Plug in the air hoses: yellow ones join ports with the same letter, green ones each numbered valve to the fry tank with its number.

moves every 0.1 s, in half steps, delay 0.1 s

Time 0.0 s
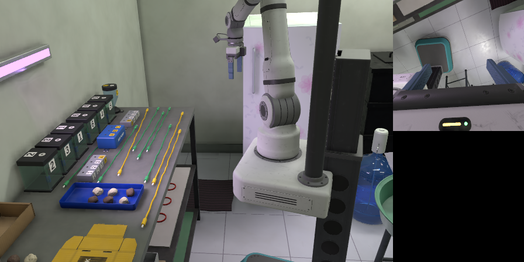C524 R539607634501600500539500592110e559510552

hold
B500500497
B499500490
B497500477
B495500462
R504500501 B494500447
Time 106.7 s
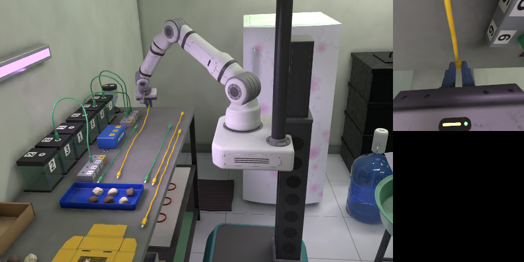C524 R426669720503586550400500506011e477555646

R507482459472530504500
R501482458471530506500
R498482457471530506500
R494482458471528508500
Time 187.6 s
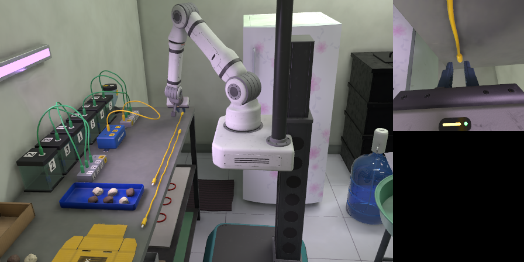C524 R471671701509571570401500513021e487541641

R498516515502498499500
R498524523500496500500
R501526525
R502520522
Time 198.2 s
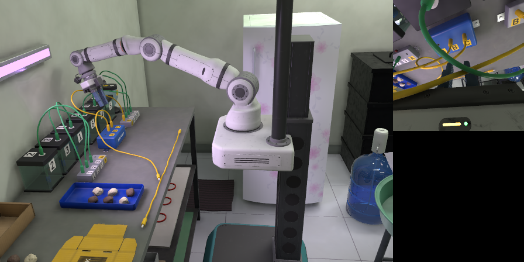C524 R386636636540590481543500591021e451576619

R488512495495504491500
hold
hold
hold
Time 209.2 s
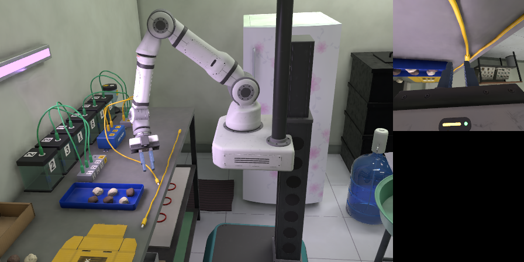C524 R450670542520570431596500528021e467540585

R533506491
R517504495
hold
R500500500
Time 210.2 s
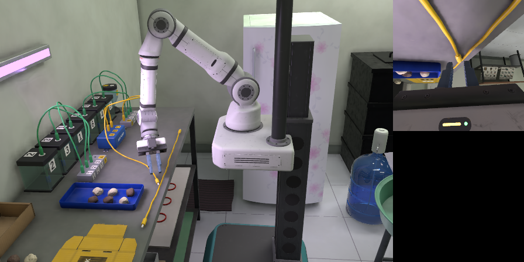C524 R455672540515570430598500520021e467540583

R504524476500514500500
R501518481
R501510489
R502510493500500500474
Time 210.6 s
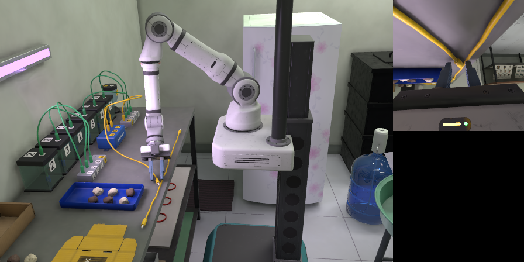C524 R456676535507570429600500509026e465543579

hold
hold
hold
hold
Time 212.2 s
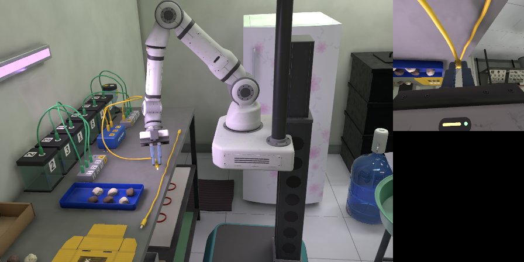C524 R455664552511576436598501518011e478529591

R501466620521484502500
R501468620522484504500
R503470622522482504500
R503474622523482506500
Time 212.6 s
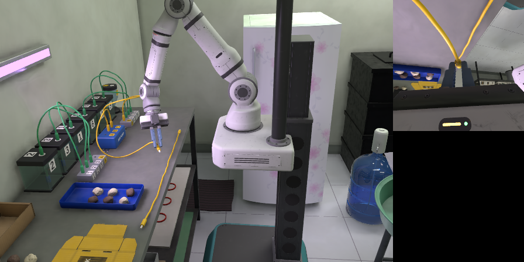C524 R455657576515584448596501528011e487523600

R504474624523482506500
R504476624523484508500
R503476626523484508500
R502478624523484508500
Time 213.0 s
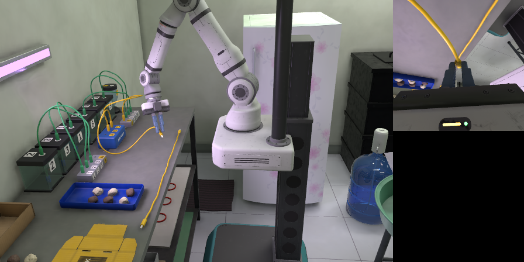C524 R455652600515591462592501539011e495520607

R502478624521484509500
R502478624522484510500
R501478627522484510500
R498478625522484510500
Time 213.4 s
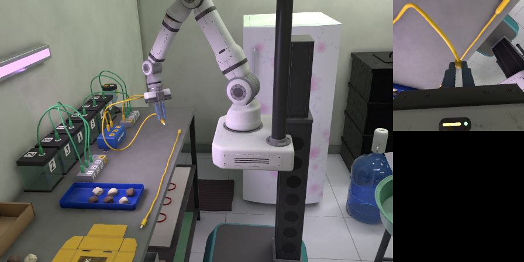C524 R455648624512597477587501549011e500518612

R496478626522484510500
R492478625522484512500
R488478626522484512500
R484480625521484515500
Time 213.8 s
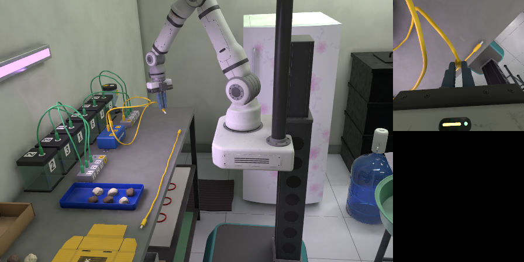C524 R454644648505599491581501558011e504518617

R477480625521484515500
R470480621521484517500
R461480619521484517500
R449480614522484519500
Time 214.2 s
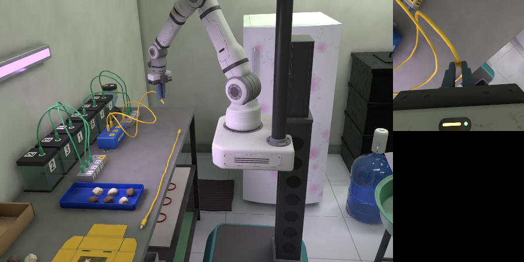C524 R449640670496600503575501566011e504520622

R440480611522484519500
R427480602520484519500
R419480596521486521500
R411482588519486522500
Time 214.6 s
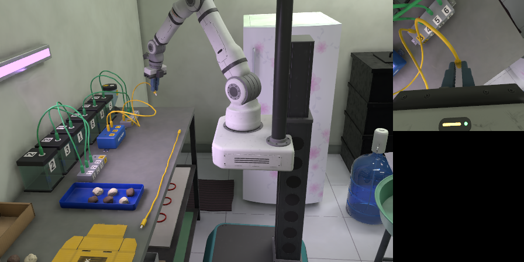C524 R435636694481597516566500575011e500526632

R404480579519486522500
R398480573517486522500
R395480569517486522500
R394480566517486522500
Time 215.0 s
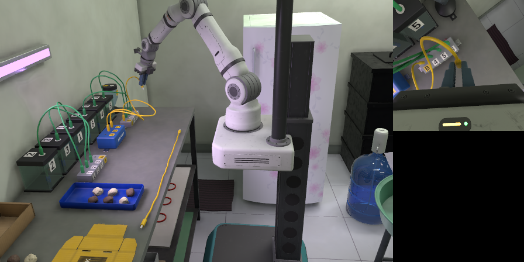C524 R416632709466591524559501581011e493534639

R391478562517486522500
R390478558515488523500
R392480558515488523500
R402484551512490521500
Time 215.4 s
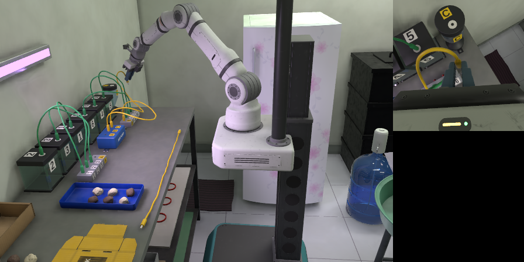C524 R394628721451582529551500586011e484546645

R415490543510490520500
R434498531509492516500
R450508522508494512500
R468514513
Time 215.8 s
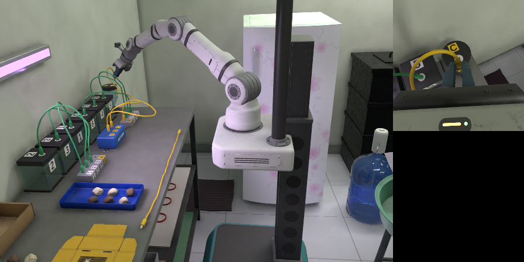C524 R379627729440573531546500589011e479557650

R481518507502498506500
R493512504
hold
R500498500
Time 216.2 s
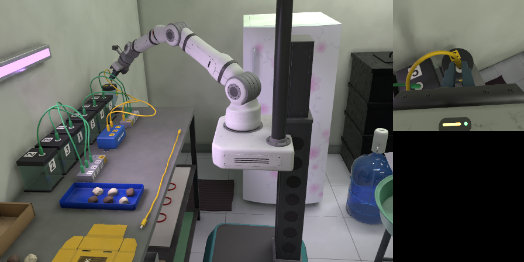C524 R375630731437571531545500589011e477561651

hold
hold
R498506501497500503500
R499510502495500505500
R499514502
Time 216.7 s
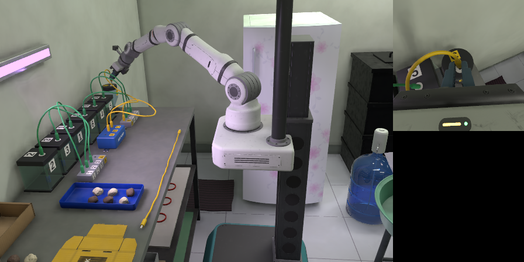C524 R375631731436571530545502589011e477562652

R500512500499500502500
R501512498
R502516499
R501526502498500499500
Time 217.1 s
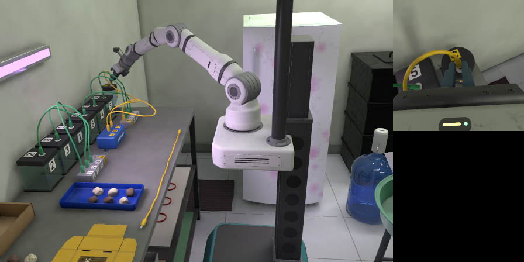C524 R375633731435570530545504589011e477562652

R499536502497500497500
R498548501496500493500
R499554498
R499560498
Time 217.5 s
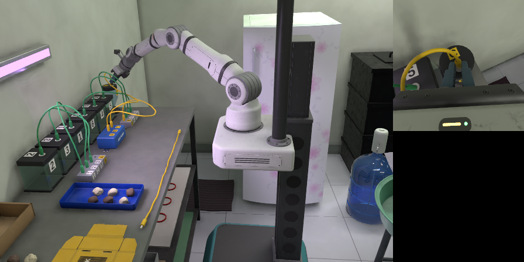C524 R375635731435570530545504589011e476564653

R499558498
R499556498493500490500
R499552498
R499534498493500491500
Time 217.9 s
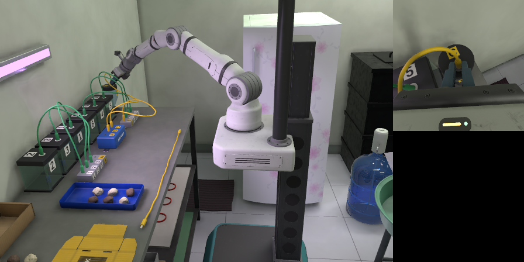C524 R375637731434569531545503589012e476565653

R501516498495500495500
R501504498497500497500
R501496498498500499500
R501494498
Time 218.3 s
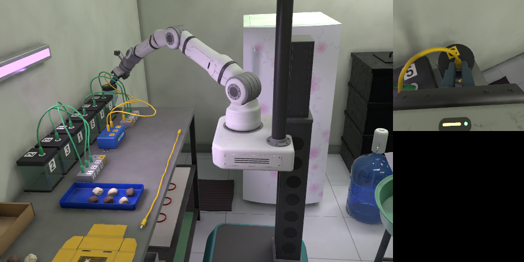C524 R375637731435570530545503589011e477564653

hold
hold
R501492498501498502510
hold
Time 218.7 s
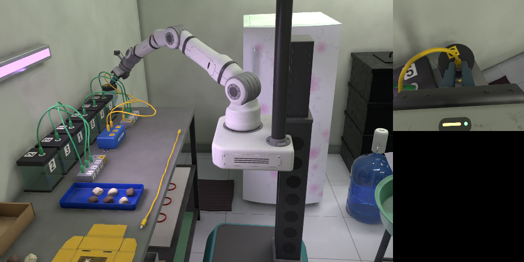C524 R375637731435570530545504589011e477564653

hold
hold
R508494498502500499500
R519480493505500496500
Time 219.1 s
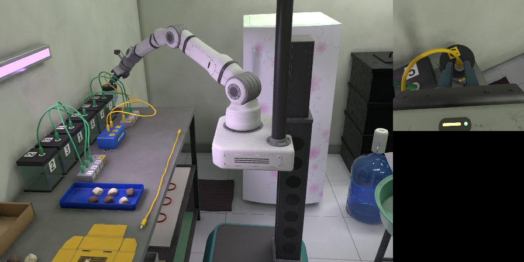C524 R375636731435569530545504589021e477562652

R534468480504496493500
R548472464499490488500
R557490453493482481500
R557508446489476476500
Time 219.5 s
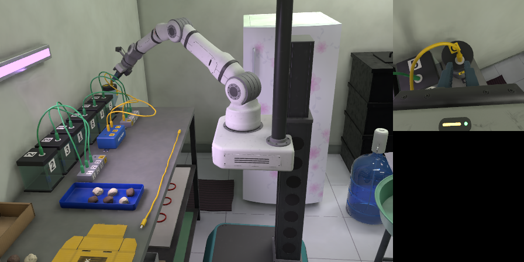C524 R383631726437573528541500591021e482552649

R556520442490474474500
R556526440492472471500
R560524439492472471500
R562522441492472471500
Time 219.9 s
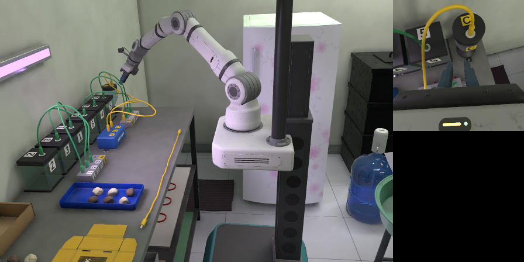C524 R394634715448585513523500597021e485546647

R563522443494470473500
R562520441496470472500
R564520440498470471500
R564518440500472471500
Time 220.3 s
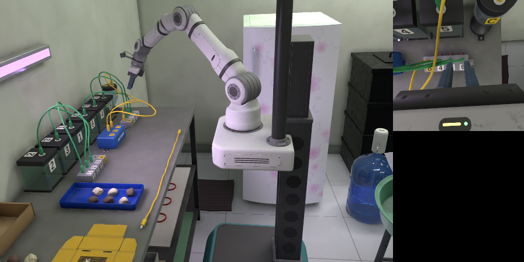C524 R407638703464593501503500600021e488541643

R565518442500472471500
R563516443503470472500
R563518443504470472500
R561518443505470474500
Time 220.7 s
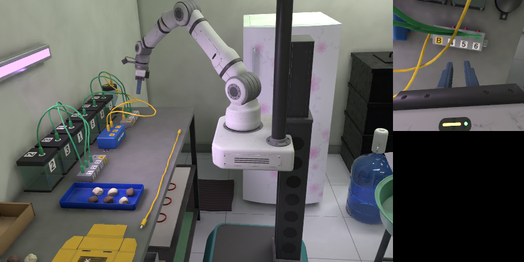C524 R420642692483598497483500599021e489536638

R559520444505472474500
R557520446507472473500
R556518447509470474500
R554518449511470474500
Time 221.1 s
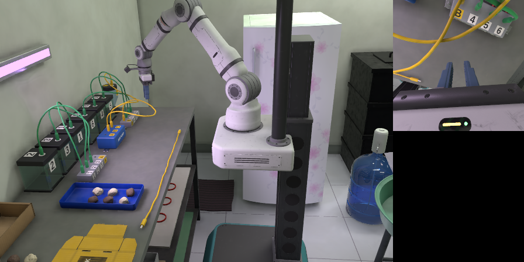C524 R432646681501600500464500593021e490532632

R554520449512470476500
R554520449512470476500
R555518451512470478500
R553518454515470479500
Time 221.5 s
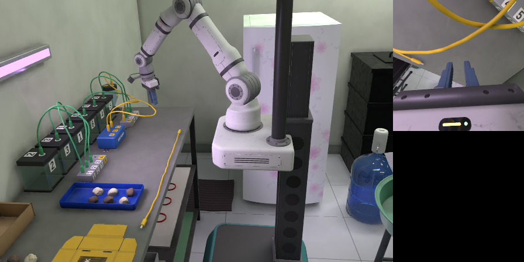C524 R443650671516598511444500583021e490528625

R551518454515470481500
R550518455515468481500
R550518457518468482500
R550518457518468482500
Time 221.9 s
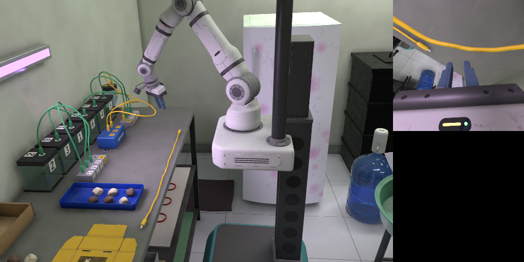C524 R452653663524594524430500571021e490526619

R546518458518468484500
R544518458519468486500
R540520457520468488500
R534522457518468491500
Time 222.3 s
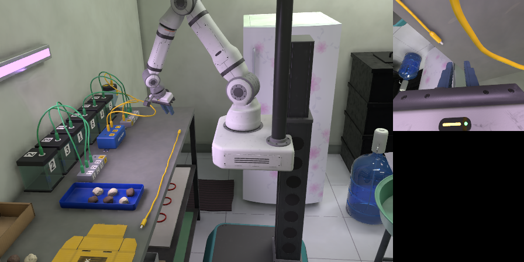C524 R463657653526586544414500551021e489524610

R527524457518466491500
R523528458520466490500
R518532460521466492500
R512540463519468495500
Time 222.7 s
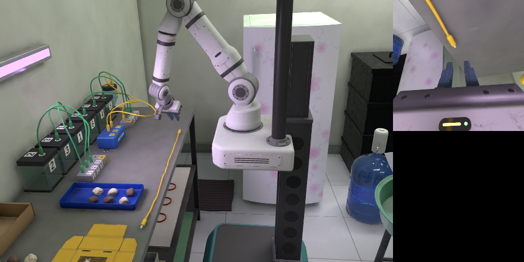C524 R468661646520579558405500532021e484526605

R507544475516472498500
R506544490510482499500
R502534499504490499500
hold
